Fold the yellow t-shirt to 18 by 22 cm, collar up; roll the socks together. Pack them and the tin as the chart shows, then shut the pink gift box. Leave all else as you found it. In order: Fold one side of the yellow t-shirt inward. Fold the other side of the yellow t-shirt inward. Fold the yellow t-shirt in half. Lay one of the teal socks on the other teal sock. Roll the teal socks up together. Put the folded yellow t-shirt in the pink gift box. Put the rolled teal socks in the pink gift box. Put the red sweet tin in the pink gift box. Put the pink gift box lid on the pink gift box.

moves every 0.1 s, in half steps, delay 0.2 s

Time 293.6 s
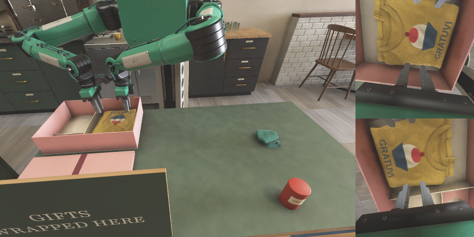C538 R405613412507600500505500400024e324549463 L438613414496600500495500600024e519529376

R498500496 L505500494499500499500
R495500487500500503500 L508500488500500497503
R492500482 L511500483501500496500
R492502479499500504500 L514502480501500496500
R491506478499500504500 L514506477500500494500
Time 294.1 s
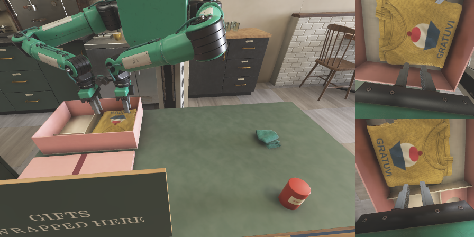C538 R404614410506600501505500400024e325549462 L439613412498600500495500600027e520529376

R491508475500500506503 L513508474498500493500
R489510473500500506500 L513510474498500493500
R491512475500500506500 L515512476500500494503
R489514476499500507500 L514516477501498493500
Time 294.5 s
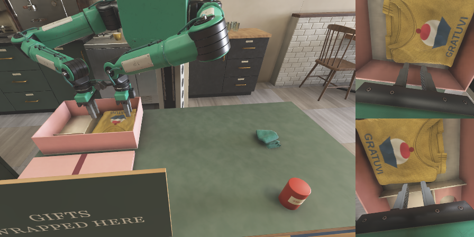C538 R401616404502600501505500400027e326549459 L442615406503600500495500600027e521529376

R491516478497500506500 L511518480500500492500
R492520479499500504500 L509520481500500494500
R494524480 L508522483500500497500
R497526486 L508526486
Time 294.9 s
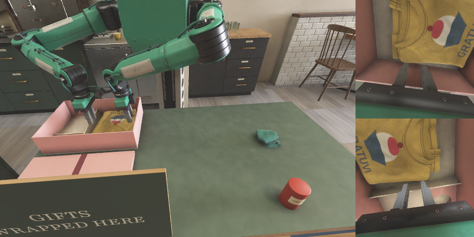C538 R399619399499600500505500400027e328550457 L444619401508600500495500600030e521531376

R498528490 L504528490
R500528494 L503528494
R503526500 L503526500e496512502
R503524503 L503522503
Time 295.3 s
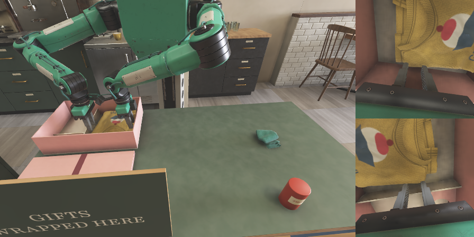C538 R398627396498600500505500400027e330553455 L445626398509600500495500600030e522535376

R501520501e504504496 L501520501
R501516501 L501516501
R501510501 L501512501
R501506501 L501506501
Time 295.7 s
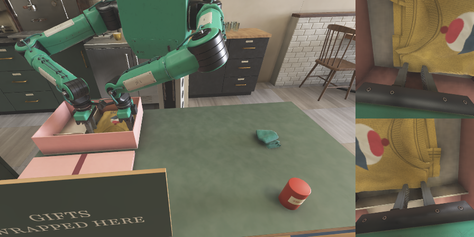C538 R398632396498600500505500400027e331555455 L445631398509600500495500600030e521537376

hold
R501498501
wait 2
R501500501
L501500501
R501502501 L501502501
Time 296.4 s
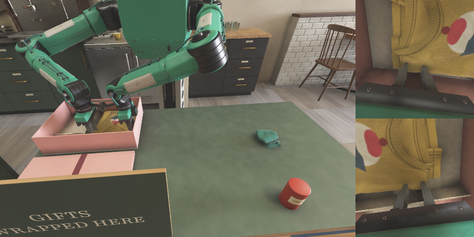C538 R398633396498600500505500400027e331555455 L444632398509600500495500600030e521538377

hold
R501502501 L504502501
hold
R503502503 L501500501
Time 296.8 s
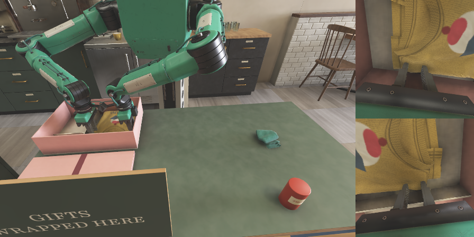C538 R398633396498600500505500400027e331556455 L444632398509600500495500600030e521538377

hold
R501502501 L501500501
hold
hold
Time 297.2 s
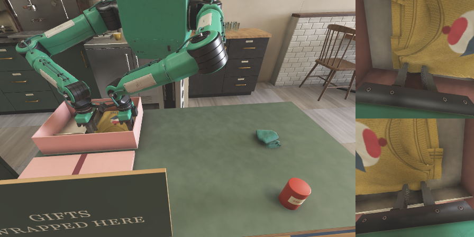C538 R398634396498600500505500400027e331556455 L445633398509600500495500600030e521538377

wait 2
R501502501 L501500501
R501502501500500500497
R502500507
R500502514
R500502514500500500497
R500502511
